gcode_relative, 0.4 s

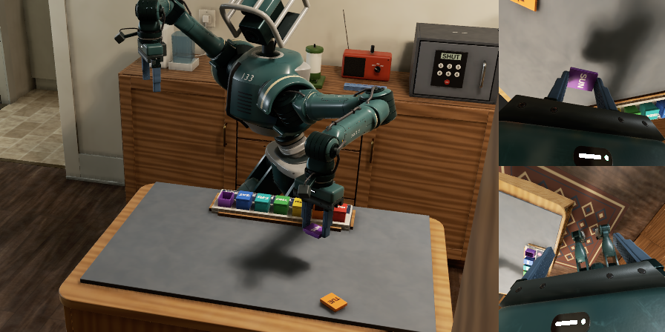R 415 31 296, 0 0 -100, 0 -100 0, 110. L 192 674 111, -1 1 -100, 43 -90 -1, 47. Base. Camera 874 1857 905, -36 -83 -43, -92 38 3

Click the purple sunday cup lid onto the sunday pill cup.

T2 G91 G1 X32.8 Y-100.9 Z-0.3 A0.0 B-0.2 C37.1 S36.8
